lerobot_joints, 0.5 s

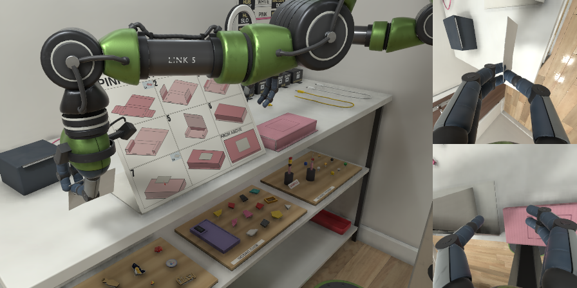R joints -16 -9 99 52 -62 93, 456 -9 125, 27 23 -93, -6 -96 -26, 72, tips 0 -45 145, 12 44 147, -12 44 147. L joints 59 11 82 -3 -95 -63, 393 606 129, 60 -4 -80, -80 5 -60, 0, tips 0 6 144, 12 -7 148, -12 -5 146. Torso joints 806. Base. Camera -123 840 429, 60 -69 -40, -76 -65 0
{"right_j1.pos": -16.4, "right_j2.pos": -8.8, "right_j3.pos": 98.9, "right_j4.pos": 51.7, "right_j5.pos": -62.3, "right_j6.pos": 92.8, "right_grip.pos": 57, "right_thumb_x.pos": 0.0, "right_thumb_y.pos": -45.1, "right_thumb_z.pos": 145.3, "right_index_x.pos": 11.5, "right_index_y.pos": 44.1, "right_index_z.pos": 146.7, "right_middle_x.pos": -11.5, "right_middle_y.pos": 43.7, "right_middle_z.pos": 146.8, "left_j1.pos": 59.0, "left_j2.pos": 11.4, "left_j3.pos": 82.0, "left_j4.pos": -2.6, "left_j5.pos": -94.8, "left_j6.pos": -62.8, "left_grip.pos": 0, "left_thumb_x.pos": 0.0, "left_thumb_y.pos": 5.8, "left_thumb_z.pos": 143.7, "left_index_x.pos": 11.5, "left_index_y.pos": -6.9, "left_index_z.pos": 147.7, "left_middle_x.pos": -11.5, "left_middle_y.pos": -4.9, "left_middle_z.pos": 146.2, "t1.pos": 806.4, "forward.pos": 0.0, "left.pos": 0.0, "turn_left.pos": 0.0}

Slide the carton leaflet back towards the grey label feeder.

{"right_j1.pos": -16.6, "right_j2.pos": -8.7, "right_j3.pos": 98.7, "right_j4.pos": 51.7, "right_j5.pos": -62.1, "right_j6.pos": 92.9, "right_grip.pos": 57, "right_thumb_x.pos": 0.0, "right_thumb_y.pos": -45.1, "right_thumb_z.pos": 145.3, "right_index_x.pos": 11.5, "right_index_y.pos": 44.0, "right_index_z.pos": 146.8, "right_middle_x.pos": -11.5, "right_middle_y.pos": 43.6, "right_middle_z.pos": 146.9, "left_j1.pos": 59.8, "left_j2.pos": 10.2, "left_j3.pos": 83.8, "left_j4.pos": -5.4, "left_j5.pos": -96.7, "left_j6.pos": -63.9, "left_grip.pos": 0, "left_thumb_x.pos": 0.0, "left_thumb_y.pos": -4.3, "left_thumb_z.pos": 139.7, "left_index_x.pos": 11.5, "left_index_y.pos": 8.1, "left_index_z.pos": 139.7, "left_middle_x.pos": -11.5, "left_middle_y.pos": 9.2, "left_middle_z.pos": 139.2, "t1.pos": 806.4, "forward.pos": 0.0, "left.pos": 0.0, "turn_left.pos": 0.0}
